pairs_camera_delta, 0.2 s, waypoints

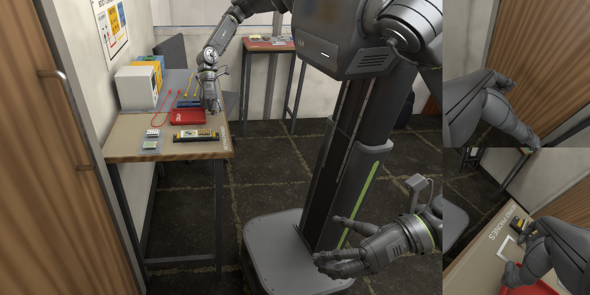R -34 -134 996, -1 82 58, 7 58 -81, 22, tips 14 16 92, 13 62 92, 5 38 53, -9 36 47, -18 35 43. L 197 166 476, -69 7 72, 60 -52 61, 81, tips 13 10 103, 18 -89 104, 3 -90 105, -11 -90 102, -24 -88 86. Base. Camera 517, 1 -81 -58

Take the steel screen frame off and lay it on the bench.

R: position x=+10 y=+8 z=+23 rotation rx=+0.2 ry=+0.1 rz=-0.3 grip=-15 thumb thumb_x=+1 thumb_y=+20 thumb_z=-8 index index_x=+4 index_y=-19 index_z=-9 middle middle_x=+0 middle_y=+0 middle_z=+1 ring ring_x=+0 ring_y=+0 ring_z=+0 little little_x=+0 little_y=+0 little_z=+0 | L: position x=+0 y=+0 z=+0 | base forward=+0 left=+0 turn_left=+0.0
